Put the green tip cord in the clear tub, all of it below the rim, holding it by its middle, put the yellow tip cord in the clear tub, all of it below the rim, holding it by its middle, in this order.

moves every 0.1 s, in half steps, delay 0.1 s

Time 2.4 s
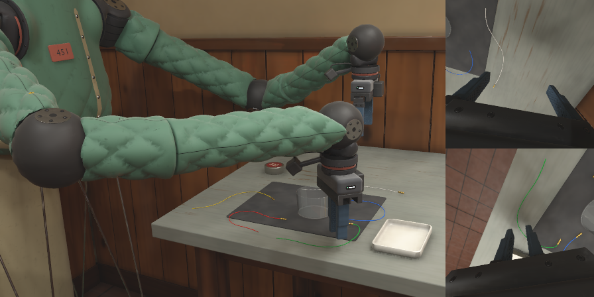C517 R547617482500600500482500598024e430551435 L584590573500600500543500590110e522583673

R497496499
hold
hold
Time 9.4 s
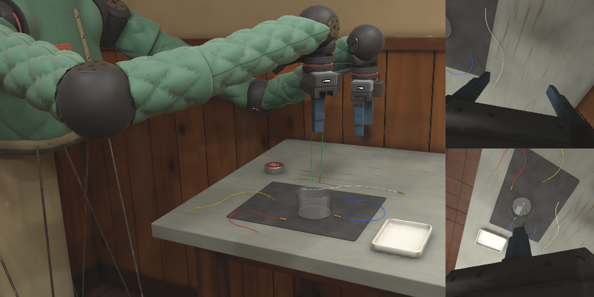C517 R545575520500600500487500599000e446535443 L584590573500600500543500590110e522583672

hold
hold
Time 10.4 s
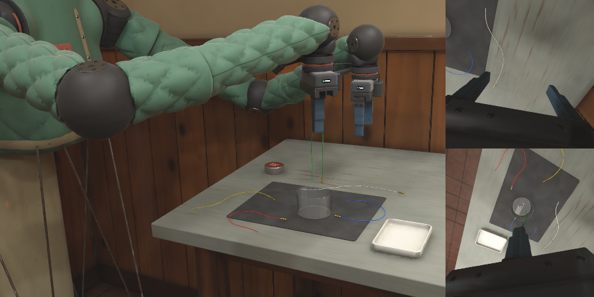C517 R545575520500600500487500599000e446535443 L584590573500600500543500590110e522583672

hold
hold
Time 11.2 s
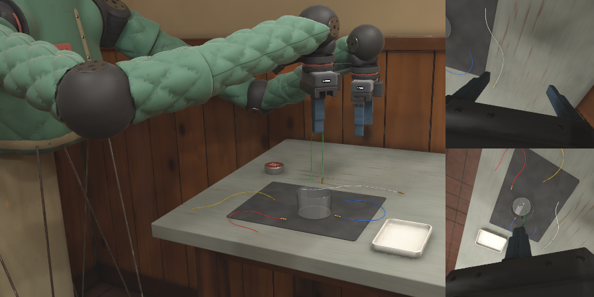C517 R545575520500600500487500599000e446535443 L584590573500600500543500590110e522583672

R492522484
R494522487
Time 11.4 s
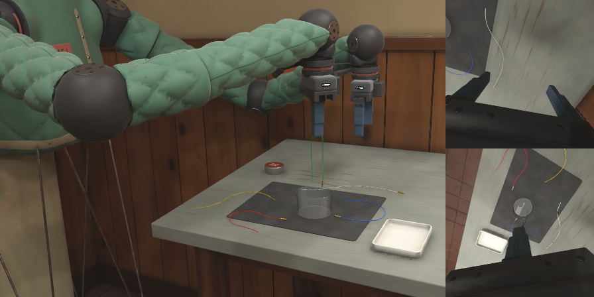C517 R544577519500600500487500599000e445536442 L584590573500600500543500590110e522583672

R496528493
R496532498
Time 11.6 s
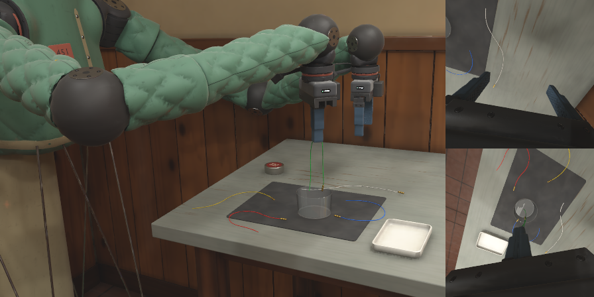C517 R544580517500600500487500599000e444537442 L584590573500600500543500590110e522583673

R497542499
R497550499
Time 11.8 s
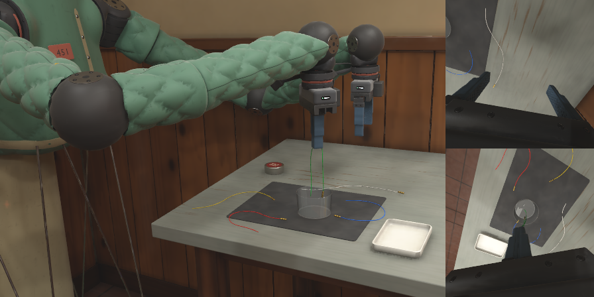C517 R544584517500600500487500599000e443539442 L584590573500600500543500590110e522583673

R496550500
R497540502500502500500
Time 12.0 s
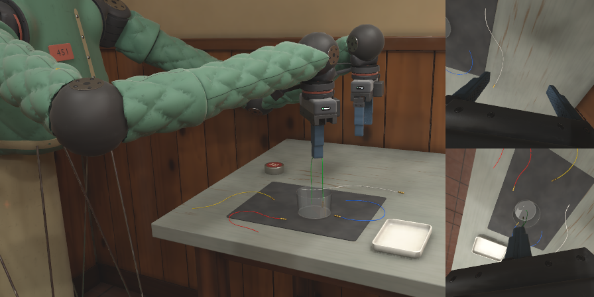C517 R544590517499600500487500599000e443541442 L584590573500600500543500590110e522583673

R497534502500512500500
R496532505500524500500
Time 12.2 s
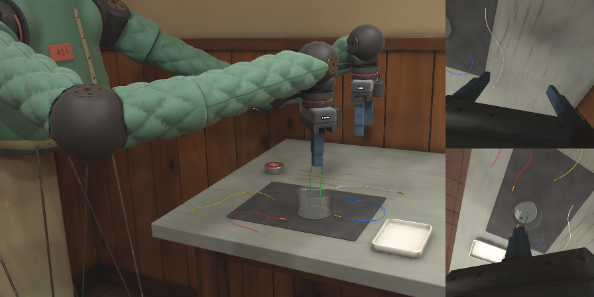C517 R544594518499600500488500599000e442543442 L584590573500600500543500590110e522583672

R498530504499540498500
R498528504499556498500
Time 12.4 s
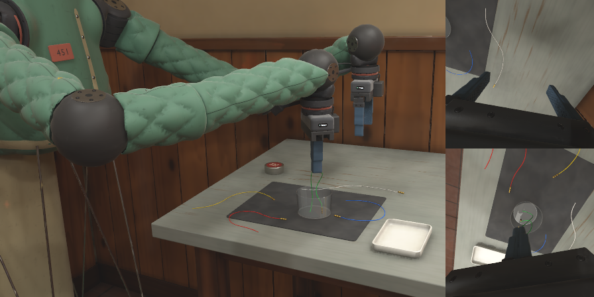C517 R544598518499600500498500600000e442546443 L584590573500600500543500590110e522583673

R497530502502576499500
R495532503502590499500
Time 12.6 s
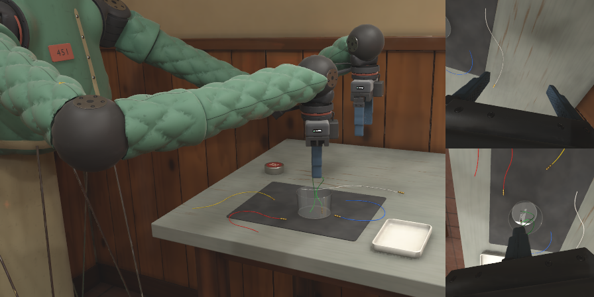C517 R544601519500600500520501598000e442548443 L584590573500600500543500590110e522583673

R497530502500600500500e501548521
R496528505500604500500e502550522
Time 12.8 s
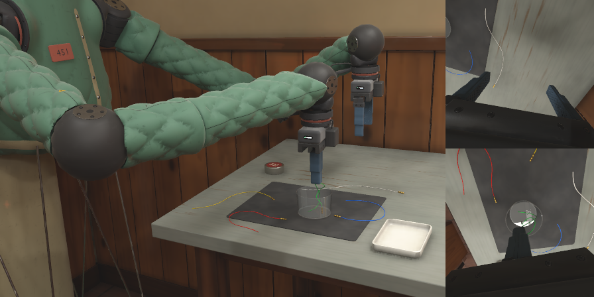C517 R543604519500600500552500586000e441552444 L584590573500600500543500590110e522583673

R497526507499606498500e502548522
R495528508499608498500e502546522
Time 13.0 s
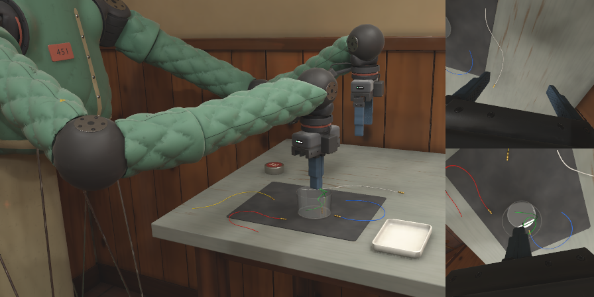C517 R543607519500600500580500561000e441556446 L584590573500600500543500590110e522582673

R497524507500606500500e501548525
R496524505500608500500
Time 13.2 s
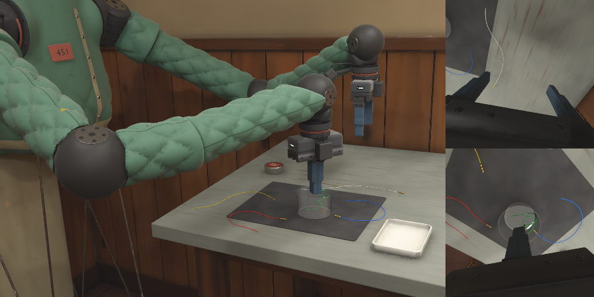C517 R543610520500600500596500527000e440561447 L584589573500600500543500590110e522583672

R494522506500608500500
R496518505499606498500
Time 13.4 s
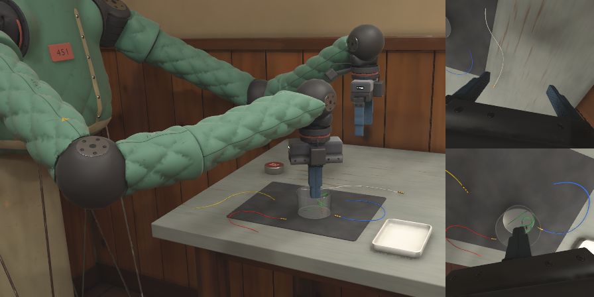C517 R543613521500600500599500489000e439566449 L584590573500600500543500590110e522583672

R498516504499598498500
R498514504500586500500
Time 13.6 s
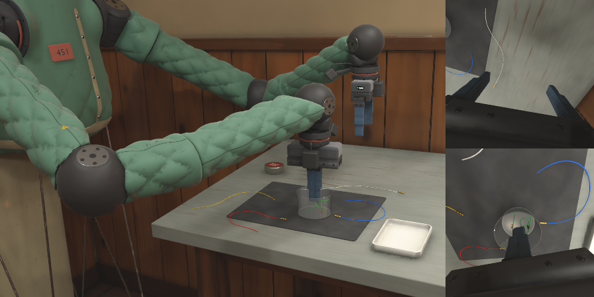C517 R543615521500600500588500453000e439570450 L584590573500600500543500590110e522583672

R498510504500570500500e499538526
R498510504500550500500
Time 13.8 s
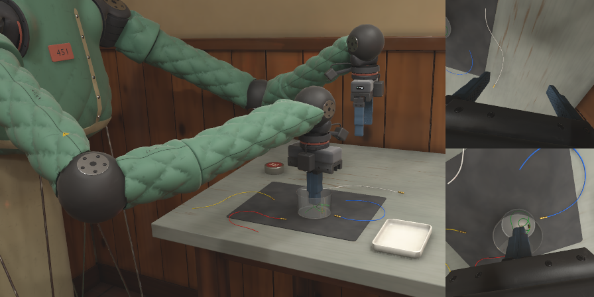C517 R543617522499600500571500430000e438573452 L584590573500600500543500590110e522583672

R497504502499528498500
hold
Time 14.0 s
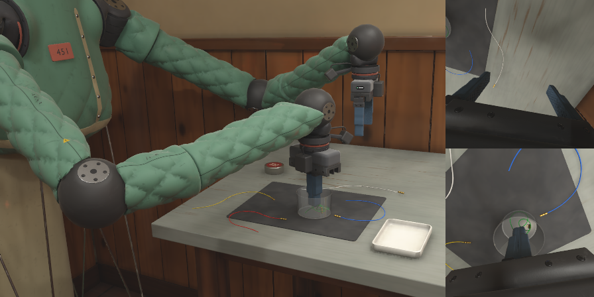C517 R543618522499600500559500420000e437577454 L584590573500600500543500590110e522582672

hold
hold
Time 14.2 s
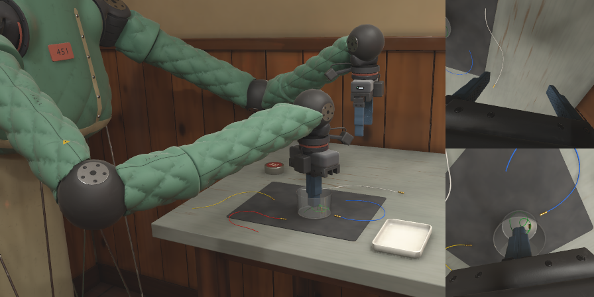C517 R543618522500600499558500418000e437577454 L584590573500600500543500590110e522582672

hold
hold
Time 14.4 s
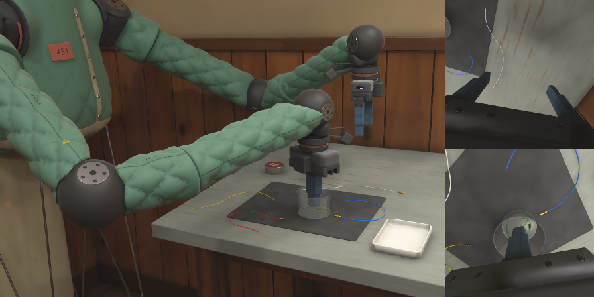C517 R543618522500600499558500418000e437577454 L584590573500600500543500590110e522582672

hold
R497498499
R497498499500502500518
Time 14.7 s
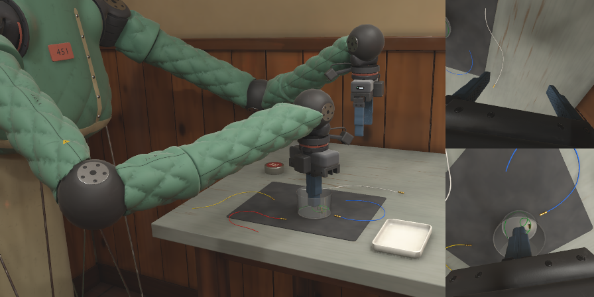C517 R543618522500600499558500418000e437577454 L584590573500600500543500590110e522582672

hold
hold
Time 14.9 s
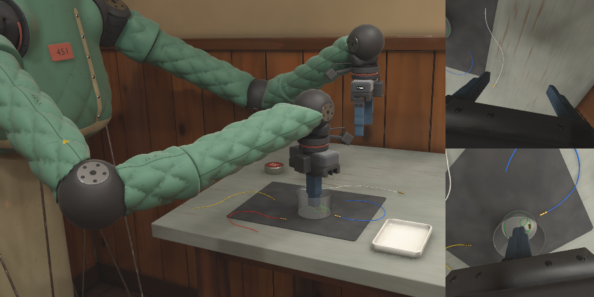C517 R543618522500600499558500418000e437577454 L584590573500600500543500590110e522582672

hold
R497494499
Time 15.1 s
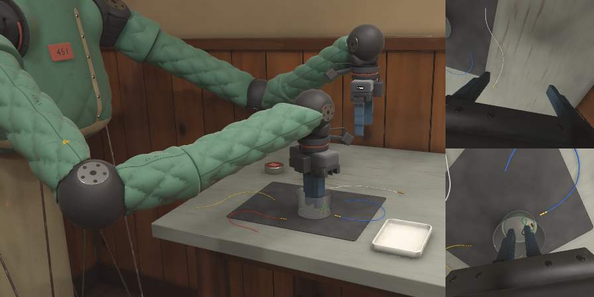C517 R543618522500600499557500418018e437577454 L584590573500600500543500590110e522582672

R497476499
R496454498
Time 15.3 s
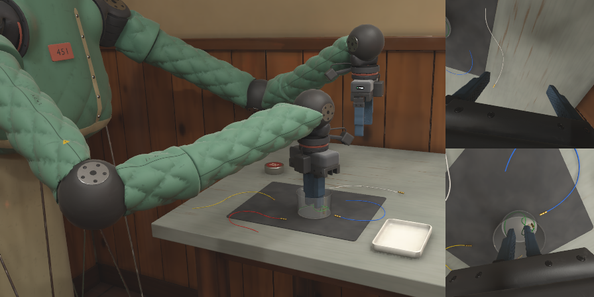C517 R543618522500600499557500418018e437577454 L584590573500600500543500590110e522582672

R495430496
R490418495e516452484
